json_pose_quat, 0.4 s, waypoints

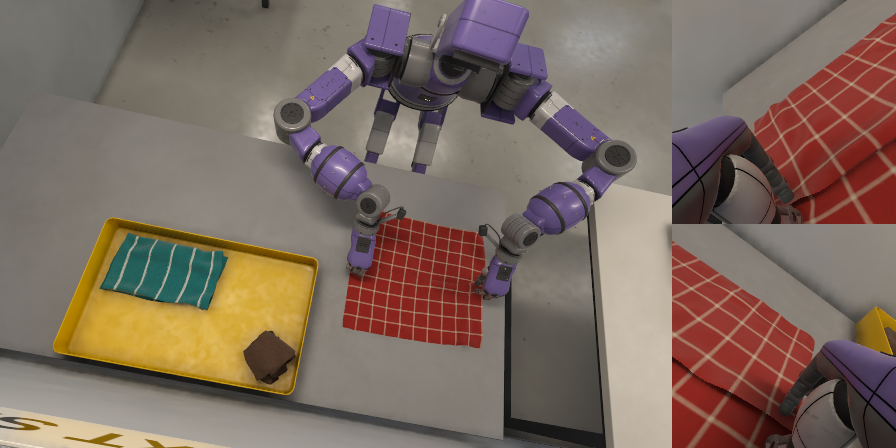R 607 -109 815, 0 0 -100, 100 2 0, 9, tips 15 33 124, 15 70 126, 6 43 75, -10 40 67. L 598 238 816, 1 0 -100, -100 -3 -1, 0, tips 15 -35 125, 16 -56 126, 7 -43 75, -10 -40 67. Base. Camera 939 -240 1882, -38 4 -93, -20 97 12
{"right": {"position": [0.607, -0.109, 0.815], "rotation": [0.002, -0.700, -0.714, -0.001], "gripper": 0.009, "thumb": [0.015, 0.033, 0.124], "index": [0.015, 0.070, 0.126], "middle": [0.006, 0.043, 0.075], "ring": [-0.010, 0.040, 0.067]}, "left": {"position": [0.598, 0.238, 0.816], "rotation": [0.003, -0.716, 0.698, -0.002], "gripper": 0.000, "thumb": [0.015, -0.035, 0.125], "index": [0.016, -0.056, 0.126], "middle": [0.007, -0.043, 0.075], "ring": [-0.010, -0.040, 0.067]}, "base": [0.000, 0.000, 0.000]}

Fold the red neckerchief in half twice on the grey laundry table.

{"right": {"position": [0.606, -0.110, 0.809], "rotation": [0.006, -0.700, -0.714, 0.006], "gripper": 0.001, "thumb": [0.015, 0.037, 0.124], "index": [0.016, 0.061, 0.125], "middle": [0.006, 0.043, 0.074], "ring": [-0.010, 0.040, 0.066]}, "left": {"position": [0.595, 0.239, 0.810], "rotation": [-0.004, -0.717, 0.697, 0.005], "thumb": [0.016, -0.049, 0.121], "index": [0.018, -0.042, 0.121], "middle": [0.007, -0.043, 0.073], "ring": [-0.010, -0.040, 0.065]}, "base": [0.000, -0.001, 0.000]}
